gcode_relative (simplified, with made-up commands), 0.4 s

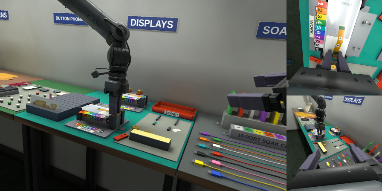R 173 -89 250, 69 68 -26, 72 -58 38, 94. L 346 305 69, 0 0 -100, 100 -9 0, 20. Base. Camera -270 28 316, 93 26 -25, 29 -95 10

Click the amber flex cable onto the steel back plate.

T2 G91 G1 X0.3 Y0.7 Z-9.7
